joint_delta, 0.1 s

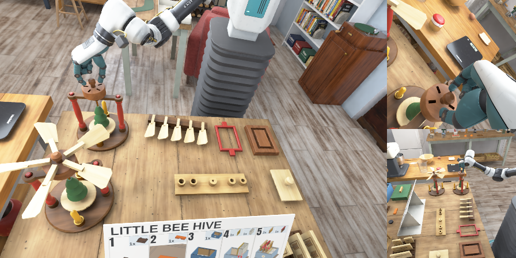R joints 30 41 88 9 -95 50, 489 -570 263, 1 -1 -100, 49 -87 1, 19, tips 15 23 124, 15 72 126, 7 43 71, -10 40 63, -22 39 57. Torso joints 396. Base. Camera 1049 -298 714, -67 11 -74, -2 99 17

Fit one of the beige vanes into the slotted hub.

R511502503501488494504t500497500i500503500m499501502r500500502l500501501 B500500500
